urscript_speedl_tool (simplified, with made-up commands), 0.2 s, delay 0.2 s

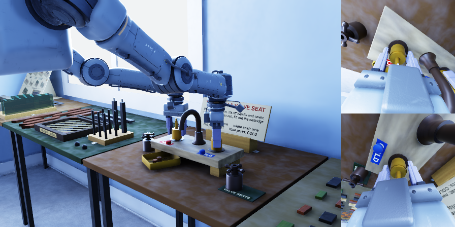R 159 392 1185, 0 100 0, 9 0 100, 52. L 12 392 1333, 0 100 0, 91 0 -42, 52. Base. Camera 496, -1 23 97, 100 4 0

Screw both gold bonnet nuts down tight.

right: speedl(in_tool([0.000, 0.000, 0.000, 0.00, 0.00, 0.00]), a=5)
right: rq_move(173)
left: speedl(in_tool([0.000, 0.000, 0.000, 0.00, 0.00, 0.00]), a=5)
left: rq_move(173)
set_base([0.000, 0.000, 0.00])
